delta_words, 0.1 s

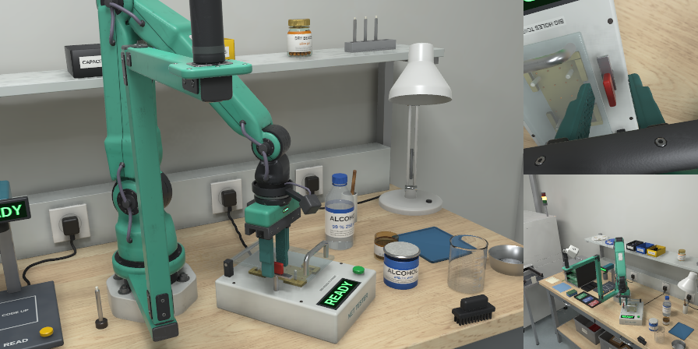R 7 449 907, 0 100 0, -53 0 -85, 38. Camera 560, -1 30 95, 100 4 0

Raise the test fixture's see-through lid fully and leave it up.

R right 2 up 17 away 1 ccw 6
